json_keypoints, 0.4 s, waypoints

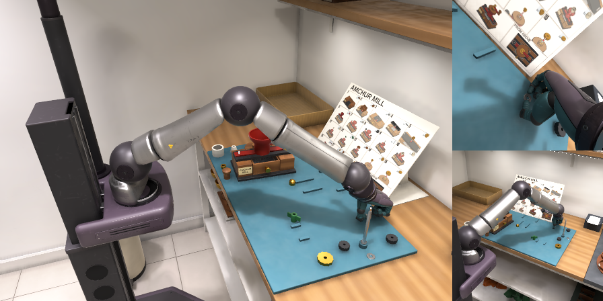R 720 -203 8, 0 0 -100, 97 23 0, 8, tips 17 30 107, 18 62 108, 6 44 75, -10 40 67, -22 39 60. Base. Camera 113 -862 748, 22 83 -51, 96 -28 -5
{"arm": {"points": [720.4, -203.9, 127.9, 706.8, -206.7, 7.9, 733.7, -200.2, 7.9], "thumb": [17.2, 29.9, 106.8], "index": [18.0, 61.5, 107.7], "middle": [6.2, 43.8, 74.6], "ring": [-9.9, 40.1, 66.6], "little": [-21.5, 39.0, 59.9]}, "base": [0.0, 0.0, 0.000]}

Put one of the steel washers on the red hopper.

{"arm": {"points": [720.5, -204.1, 127.0, 710.5, -206.0, 7.0, 729.9, -201.4, 7.0], "thumb": [18.1, 33.0, 104.9], "index": [18.9, 57.5, 105.7], "middle": [6.2, 43.7, 71.5], "ring": [-9.9, 40.1, 63.6], "little": [-20.5, 39.0, 56.9]}, "base": [0.0, 0.1, 0.000]}
